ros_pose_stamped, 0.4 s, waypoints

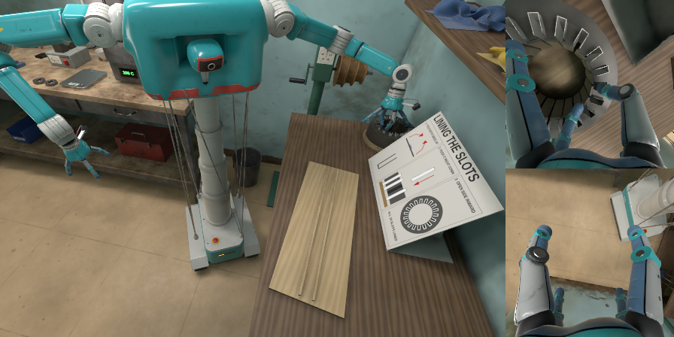R 102 -485 918, -25 2 -97, 87 45 -21, 126, tips 0 -73 123, 72 0 123, 0 72 123, -72 0 123. L 236 736 998, 23 -10 -97, 93 -28 25, 33, tips 0 23 123, 96 0 108, 0 -23 123, -96 0 108. Base. Camera 933 -71 1605, -67 21 -71, 26 96 3
right_pose: {position: {x: 0.1023, y: -0.4847, z: 0.9179}, orientation: {x: -0.521, y: -0.845, z: 0.058, w: 0.110}}
right_gripper: {position: 0.1261}
right_thumb: {thumb_x: 0.0000, thumb_y: -0.0726, thumb_z: 0.1232}
right_index: {index_x: 0.0724, index_y: 0.0000, index_z: 0.1233}
right_middle: {middle_x: 0.0000, middle_y: 0.0724, middle_z: 0.1233}
right_ring: {ring_x: -0.0724, ring_y: 0.0000, ring_z: 0.1233}
left_pose: {position: {x: 0.2359, y: 0.7364, z: 0.9981}, orientation: {x: 0.798, y: 0.589, z: 0.064, w: 0.111}}
left_gripper: {position: 0.0328}
left_thumb: {thumb_x: 0.0000, thumb_y: 0.0232, thumb_z: 0.1234}
left_index: {index_x: 0.0964, index_y: 0.0000, index_z: 0.1080}
left_middle: {middle_x: 0.0000, middle_y: -0.0229, middle_z: 0.1230}
left_ring: {ring_x: -0.0964, ring_y: 0.0000, ring_z: 0.1084}
base: {forward: 0.0000, left: 0.0000, turn_left: 0.000}

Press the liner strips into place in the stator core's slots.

right_pose: {position: {x: 0.1024, y: -0.4847, z: 0.9178}, orientation: {x: -0.521, y: -0.845, z: 0.058, w: 0.110}}
right_thumb: {thumb_x: 0.0000, thumb_y: -0.0725, thumb_z: 0.1232}
right_index: {index_x: 0.0723, index_y: 0.0000, index_z: 0.1233}
right_middle: {middle_x: 0.0000, middle_y: 0.0723, middle_z: 0.1233}
right_ring: {ring_x: -0.0723, ring_y: 0.0000, ring_z: 0.1233}
left_pose: {position: {x: 0.2338, y: 0.7310, z: 0.9980}, orientation: {x: 0.798, y: 0.589, z: 0.064, w: 0.110}}
left_gripper: {position: 0.0332}
left_index: {index_x: 0.0964, index_y: 0.0000, index_z: 0.1081}
left_middle: {middle_x: 0.0000, middle_y: -0.0230, middle_z: 0.1231}
left_ring: {ring_x: -0.0956, ring_y: 0.0000, ring_z: 0.1086}
